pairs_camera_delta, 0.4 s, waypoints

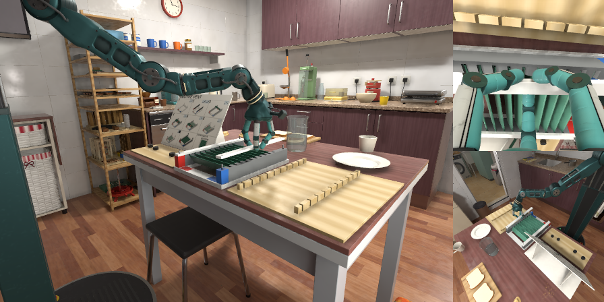R 106 -17 878, -1 96 29, -95 8 -29, 23, tips 0 -16 149, 13 8 149, -24 14 153. Base. Camera 322, -2 -96 -26

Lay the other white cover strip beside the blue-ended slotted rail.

position x=+6 y=+12 z=+5 rotation rx=+0.0 ry=+3.3 rz=-0.1 grip=-15 thumb thumb_x=+0 thumb_y=+5 thumb_z=-2 index index_x=-9 index_y=-6 index_z=-5 middle middle_x=+20 middle_y=-12 middle_z=-10 | base forward=+0 left=+0 turn_left=+0.0
